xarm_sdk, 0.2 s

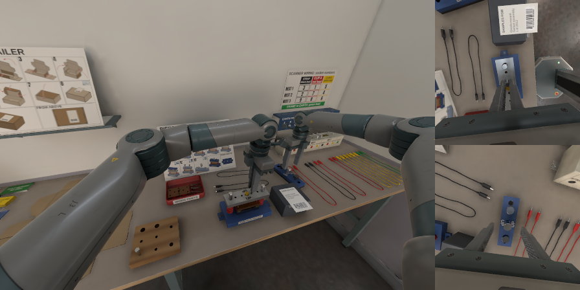R 659 -555 891, 0 0 -100, 18 -98 0, 76. L 518 -261 938, 0 0 -100, -100 -5 0, 11. Base. Camera 144 -25 1377, 84 -20 -50, -24 -97 0
right.set_servo_cartesian([658.8, -555.4, 891.0, 180.0, -0.1, 10.2])
right.set_gripper_position(504)
left.set_servo_cartesian([517.8, -261.4, 938.3, 179.9, 0.1, -86.9])
left.set_gripper_position(72)
base.move(0.0, 0.0, 0.0)

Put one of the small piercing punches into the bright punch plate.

right.set_servo_cartesian([658.9, -555.3, 891.1, 180.0, -0.1, 10.2])
left.set_servo_cartesian([517.8, -261.1, 930.2, 179.9, -0.1, -86.9])
left.set_gripper_position(3)
base.move(-0.1, 0.1, 0.0)
